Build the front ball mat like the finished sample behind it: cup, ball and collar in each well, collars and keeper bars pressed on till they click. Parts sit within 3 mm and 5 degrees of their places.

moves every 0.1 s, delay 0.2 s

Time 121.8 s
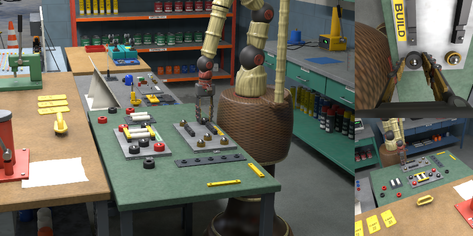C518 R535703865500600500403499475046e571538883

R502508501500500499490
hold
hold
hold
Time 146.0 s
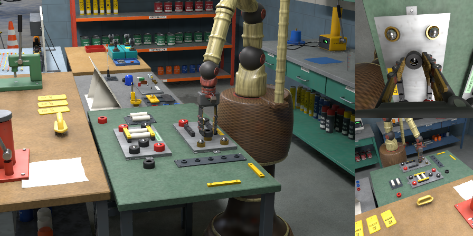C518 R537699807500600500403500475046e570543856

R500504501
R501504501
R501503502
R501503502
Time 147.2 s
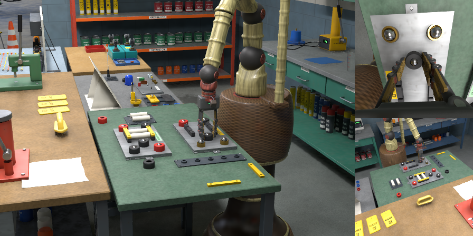C518 R537703807500600499403500475046e568545854

hold
R501508502
R501509502
R501510502
hold
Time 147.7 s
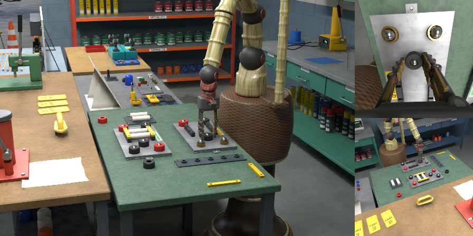C518 R537704807500600500403500475046e568546853

R501508502
hold
hold
R500504502
R500501502500500500512
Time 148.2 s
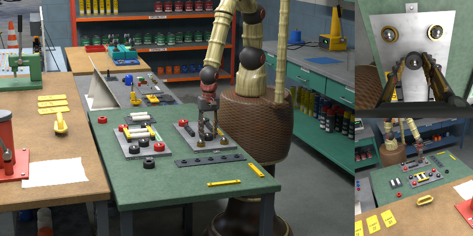C518 R537704807500600500403500475046e567546853

R500500502
hold
hold
hold
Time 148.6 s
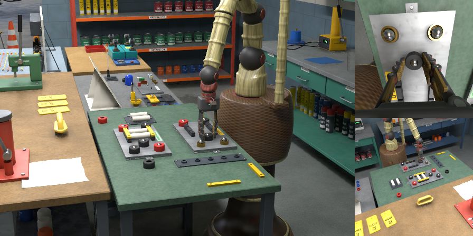C518 R537704807500600500403500475046e568546853

hold
hold
hold
hold
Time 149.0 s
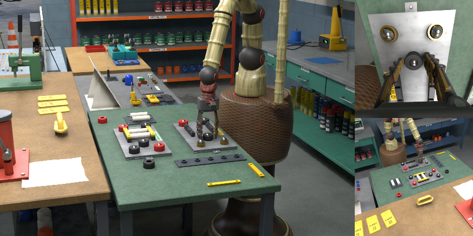C518 R537705807500600500403500475058e567546853

hold
R501490501
R499480502500500500510
R492471506
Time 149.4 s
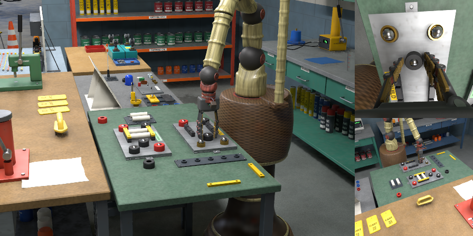C518 R537705807500600500403500475058e568546853

R482470512
R468477520
R457486526
R452494529
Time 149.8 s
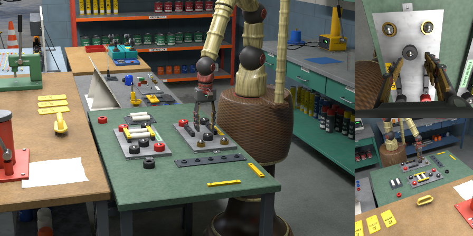C518 R532693810500600499403500475063e570541860

R451497529
R452499529
R452499529
R452499530
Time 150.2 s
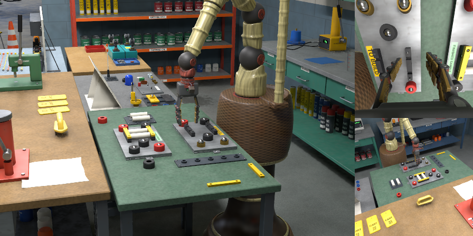C518 R514691821501600499403500475068e563540865

R451499530
R451499530
R451499530
R451499530
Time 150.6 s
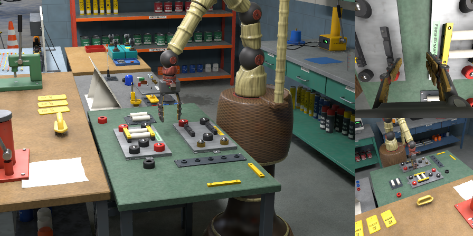C518 R490691834501600499403500475068e552543869

R451499530
R451499529
R452499529
R452499530
